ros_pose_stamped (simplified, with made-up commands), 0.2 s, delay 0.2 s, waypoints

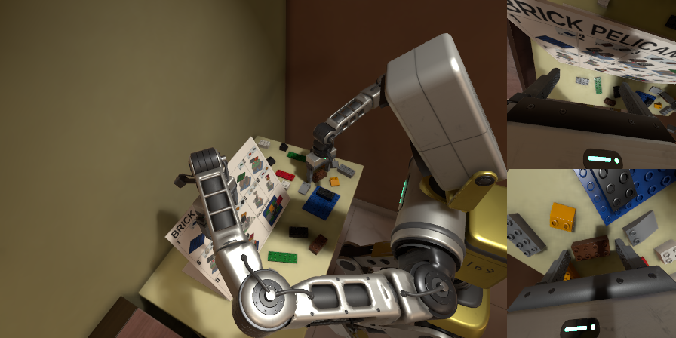R 376 -225 24, 0 0 -100, 46 89 0, 83. L 503 220 240, 0 0 -100, 0 -100 0, 110. Base. Camera 194 496 851, 38 -56 -73, -87 -49 -8
right_pose: {position: {x: 0.3760, y: -0.2247, z: 0.0239}, orientation: {x: 0.238, y: 0.971, z: 0.000, w: 0.000}}
right_gripper: {position: 0.0831}
left_pose: {position: {x: 0.5030, y: 0.2197, z: 0.2403}, orientation: {x: -1.000, y: 0.000, z: -0.001, w: 0.000}}
left_gripper: {position: 0.1100}
base: {forward: 0.0000, left: 0.0000, turn_left: 0.000}

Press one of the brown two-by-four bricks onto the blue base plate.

right_pose: {position: {x: 0.3760, y: -0.2247, z: 0.0199}, orientation: {x: 0.241, y: 0.971, z: 0.002, w: -0.003}}
left_pose: {position: {x: 0.5024, y: 0.2190, z: 0.2402}, orientation: {x: -1.000, y: 0.000, z: -0.001, w: 0.000}}
